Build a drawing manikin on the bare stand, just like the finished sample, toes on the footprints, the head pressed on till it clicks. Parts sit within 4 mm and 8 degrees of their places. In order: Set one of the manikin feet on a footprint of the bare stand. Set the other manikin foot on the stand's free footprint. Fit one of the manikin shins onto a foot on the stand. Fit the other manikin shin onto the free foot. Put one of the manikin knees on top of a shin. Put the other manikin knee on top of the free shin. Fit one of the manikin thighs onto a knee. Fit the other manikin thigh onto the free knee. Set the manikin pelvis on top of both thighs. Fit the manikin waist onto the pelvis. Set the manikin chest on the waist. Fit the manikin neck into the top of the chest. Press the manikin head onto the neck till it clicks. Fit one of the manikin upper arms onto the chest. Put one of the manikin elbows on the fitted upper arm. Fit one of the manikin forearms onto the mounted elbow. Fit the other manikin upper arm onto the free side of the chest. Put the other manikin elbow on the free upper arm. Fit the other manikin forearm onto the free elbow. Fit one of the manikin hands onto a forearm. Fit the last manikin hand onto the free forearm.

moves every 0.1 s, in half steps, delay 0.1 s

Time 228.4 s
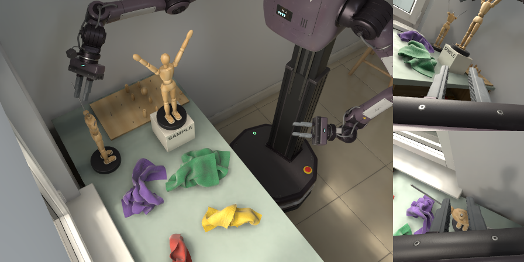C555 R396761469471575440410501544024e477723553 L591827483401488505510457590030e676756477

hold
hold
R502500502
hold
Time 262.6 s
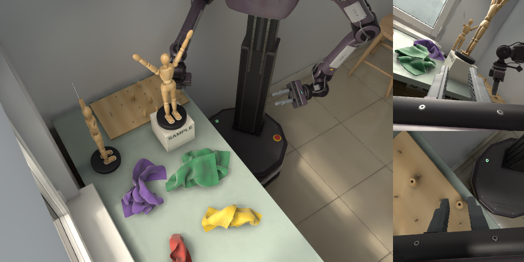C555 R475855564502593537600500494028e505761616 L577825519407488466474457587030e655753547

R499530502
R499528502
R498524499
R499520502
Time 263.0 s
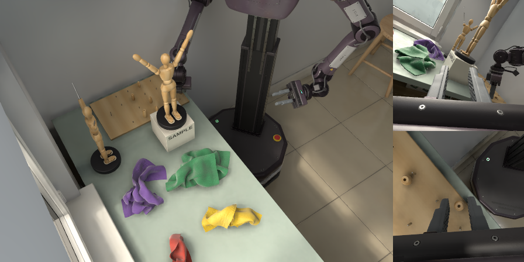C555 R475863564502593538600500494028e501763614 L577825519407488466474457587030e655753547

R502512501
R502504501
hold
R499500502500500500481
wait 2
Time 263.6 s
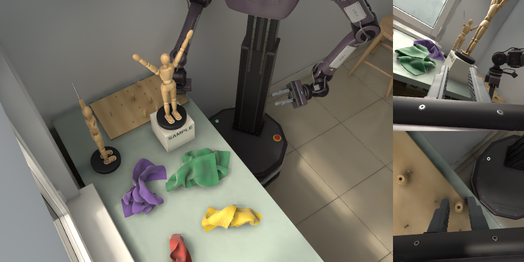C555 R475864564502593538600501494028e501763613 L577825519407488466474457587030e655753547

hold
hold
hold
hold
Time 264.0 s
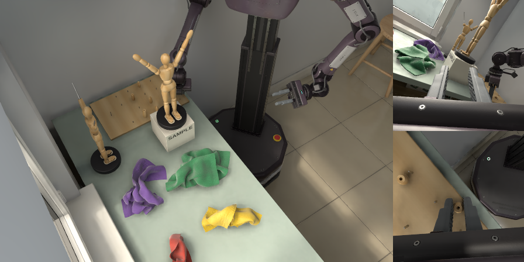C555 R475864564502593538600501494016e501763613 L577825519407488466474457587030e655753547

hold
R500478500
R498452499
R488432497498498499500
R471420490497494501500
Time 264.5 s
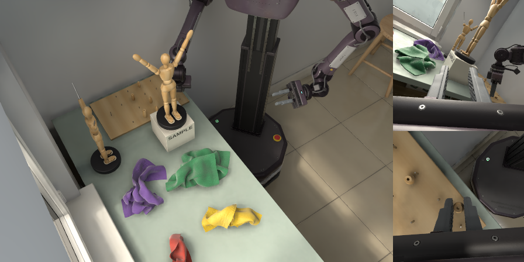C555 R475857564502593537600500494016e503762615 L577825519407488466474457587030e655753547

R449420479496488502500
R430428468493482503500
R421434460491478503500
R420434457489476505500
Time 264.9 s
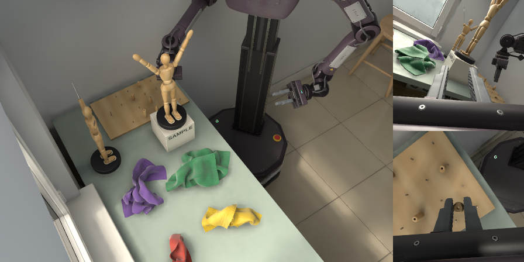C555 R460838557496595531600502508016e507763613 L577825519407488466474457587030e655753547

R424432455489474505500
R427430454488474504500
R430430454488472504500
R431428452488472504500
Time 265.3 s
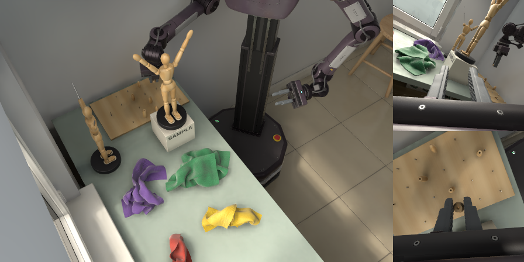C555 R444823546487597520596507527016e506767603 L577825519407488466474457587030e655753547

R431428452489472505500
R433428453489472505500
R431426455489470505500
R431426455490470508500
